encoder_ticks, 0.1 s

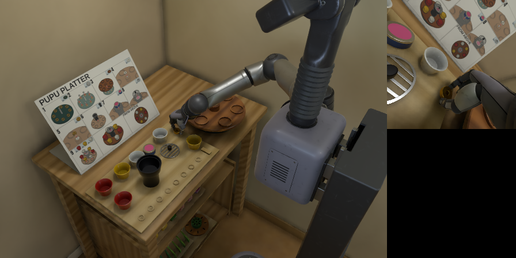R joints 76 48 75 97 37 52 -101, 549 -152 24, 0 0 -100, 100 -9 0, 13, tips 13 21 104, 13 56 105, 5 37 56, -8 34 51. Torso joints 808. Base. Camera -109 624 975, 44 -59 -68, -80 -60 0
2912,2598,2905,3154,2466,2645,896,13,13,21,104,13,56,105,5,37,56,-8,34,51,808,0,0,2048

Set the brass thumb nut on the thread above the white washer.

2946,2630,2917,3194,2504,2666,861,0,14,35,101,15,42,101,5,37,55,-8,34,50,807,0,0,2048
